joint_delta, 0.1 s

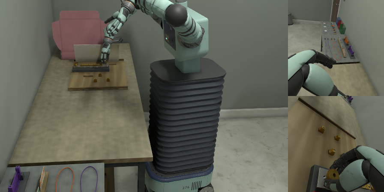R joints 49 95 -71 114 117 -29 -30, 410 -336 73, 0 0 -100, 62 79 -1, 18, tips 13 25 105, 18 55 106, 3 55 105. L joints 122 76 -78 123 129 -137 -132, 484 233 458, 76 -17 -63, -2 -97 24, 81, tips 13 10 103, 18 -89 104, 3 -89 105. Torso joints 240. Base. Camera 718 1663 860, -24 -85 -46, -96 26 2

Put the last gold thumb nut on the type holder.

R495500502500505507490485t501511497i499492498m500497499 L500500500500500500501500 B500500500
